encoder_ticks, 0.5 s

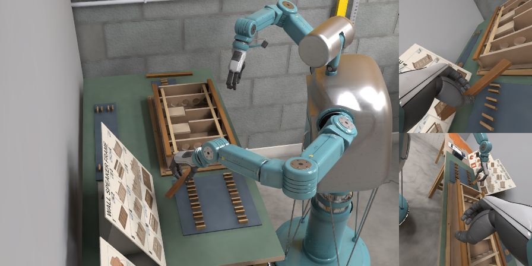R joints 129 58 -98 120 112 -62 -10, 438 -161 170, 2 -8 -100, 33 94 -7, 29, tips 15 25 125, 21 69 125, 4 69 125. L joints 125 67 -119 106 83 -38 21, 579 303 79, 11 -7 -99, -92 38 -13, 14, tips 15 -32 125, 22 -60 125, 4 -61 125. Torso joints 216. Base. Camera 384 1507 1197, 9 -79 -61, -99 -12 1
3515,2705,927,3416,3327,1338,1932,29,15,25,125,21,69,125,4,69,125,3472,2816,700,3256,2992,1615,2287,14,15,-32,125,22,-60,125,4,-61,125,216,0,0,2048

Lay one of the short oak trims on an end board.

3483,2416,946,3270,3351,1360,1887,29,15,25,125,21,69,125,4,68,125,3467,2782,741,3254,3232,1636,1949,1,16,-50,119,20,-49,121,5,-53,121,216,0,0,2048
